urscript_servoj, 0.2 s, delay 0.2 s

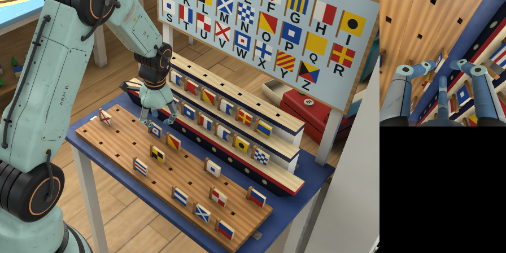R joints -12 21 115 0 29 11, 425 103 844, 8 6 -100, 100 0 8, 35, tips 0 -25 147, 22 13 146, -22 13 146. Torso joints 214. Base. Camera -236 -592 1733, 55 47 -69, 67 -74 2
servoj([-0.2040, 0.3701, 2.0018, 0.0083, 0.5121, 0.1950])
rq_move(193)
set_thumb([0.000, -0.025, 0.147])
set_index([0.022, 0.013, 0.146])
set_middle([-0.022, 0.013, 0.146])
set_torso([0.214])
set_base([0.000, 0.000, 0.0000])

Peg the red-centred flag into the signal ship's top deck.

servoj([-0.2026, 0.3852, 2.0017, 0.0105, 0.4963, 0.1910])
rq_move(207)
set_thumb([0.000, -0.019, 0.147])
set_index([0.017, 0.010, 0.146])
set_middle([-0.018, 0.010, 0.146])
